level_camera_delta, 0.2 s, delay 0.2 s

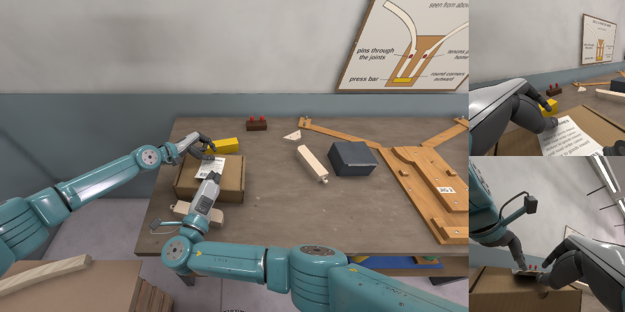R -75 492 354, 0 49 87, 54 -73 42, 5, tips 15 33 124, 15 61 125, 6 44 74. L -74 504 468, 70 70 10, -16 29 -94, 7, tips 15 -31 125, 16 -62 125, 6 -43 74. Base. Head 0 48. Camera 1383, 0 74 67, 100 0 0

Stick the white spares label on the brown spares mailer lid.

R497501502498498485499t500500500i500500500m500500501 L501504498500500500506t496506502i500500501m500500500 B500500500
